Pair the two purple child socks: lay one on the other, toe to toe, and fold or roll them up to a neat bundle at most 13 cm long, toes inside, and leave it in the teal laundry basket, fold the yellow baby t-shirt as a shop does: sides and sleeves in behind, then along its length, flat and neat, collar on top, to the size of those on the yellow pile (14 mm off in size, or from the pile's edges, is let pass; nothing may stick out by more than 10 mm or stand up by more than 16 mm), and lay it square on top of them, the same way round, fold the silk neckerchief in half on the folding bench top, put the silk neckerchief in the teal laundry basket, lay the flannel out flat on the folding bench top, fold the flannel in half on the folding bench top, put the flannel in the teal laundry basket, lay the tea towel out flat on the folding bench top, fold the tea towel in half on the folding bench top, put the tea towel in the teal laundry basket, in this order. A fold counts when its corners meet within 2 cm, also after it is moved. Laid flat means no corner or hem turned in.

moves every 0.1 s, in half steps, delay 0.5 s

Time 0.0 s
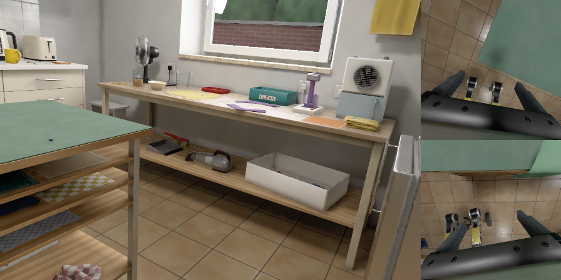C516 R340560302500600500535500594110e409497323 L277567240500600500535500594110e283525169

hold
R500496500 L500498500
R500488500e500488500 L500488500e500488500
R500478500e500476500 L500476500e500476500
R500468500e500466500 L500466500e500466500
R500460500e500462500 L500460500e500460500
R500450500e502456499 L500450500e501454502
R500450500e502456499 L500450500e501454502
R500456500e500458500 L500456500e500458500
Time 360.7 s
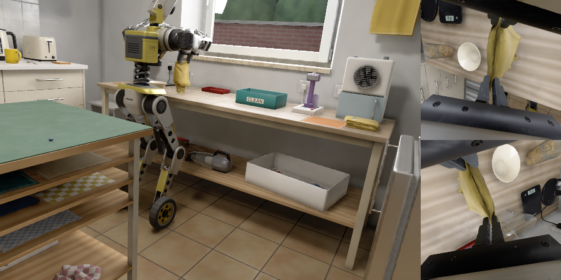C516 R459526859467591526428458556006e490492775 L444526835467591526572542444008e393465836

R507508496 L506508495
R516518491499500498500 L515518490
R528528484 L527528485499500498500
R534536479499500498500 L534536479
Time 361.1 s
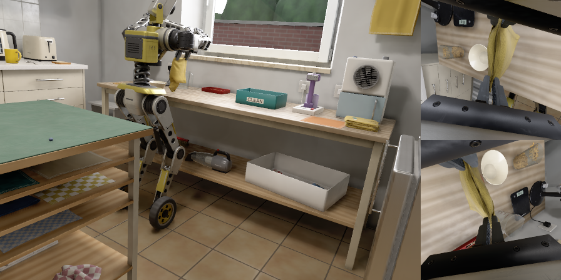C516 R456524860463588529431453555006e490492775 L441524837463588529570547445008e392460834

R539542475497500497500 L539540475497500497500
R540544474496500495500 L543546474496500495500
R546550471495500494500 L546552471495500494500
R551556470495498494500 L549556469495500494500e546526490
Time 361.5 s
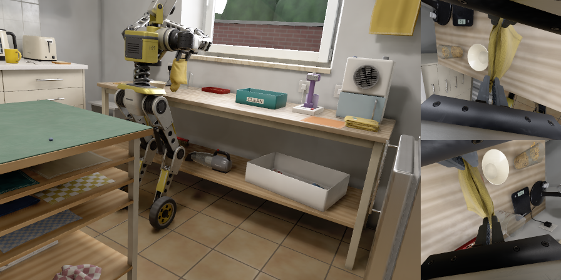C516 R458526859464589529430454555006e494495774 L444526835463589529570546445008e396461833

R552558469495498494500 L551556467496500493500e548530488
R552558466495500494500 L552556466495500491500e543544492
R551556467494500492500 L551556467494500492500
R551554470494500492500 L551556470494500492500
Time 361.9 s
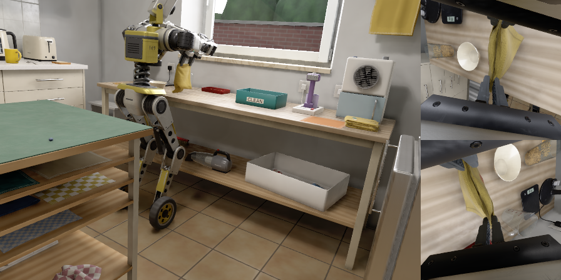C516 R467535854466590527429457556006e502502769 L452535830466590527571544444008e405467832

R551554470494500492500 L552554469494500492500
R549554469494500492500e526512475 L551554467494500490500
R549552469494500492500e523514475 L548552470495500491500
R549552471496500493500e520518478 L546552471495500494500
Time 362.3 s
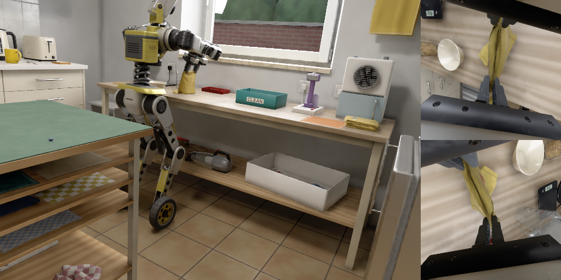C516 R478548846471593523427462557006e510508763 L463548823470593523573538443008e415475830

R546556471495500494500 L548556470495502494500
R548558470495500494500 L548560470496502493500
R546560471496500495500 L546560471496500493500
R545556472496500495500 L543556474496500495500
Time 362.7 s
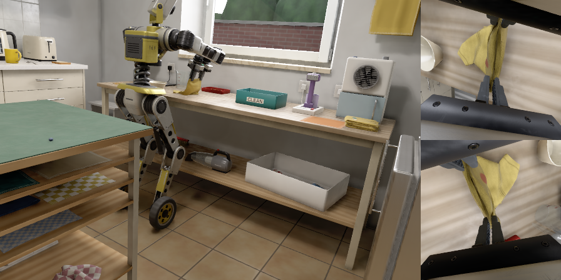C516 R490561839477595518425470559006e515512758 L475561815476595518575530442008e424484826

R534544479 L534544479497500497500
R524530485500498497500 L522528486
R512516492500500497500 L510512494
R504506499499500498500 L502504499
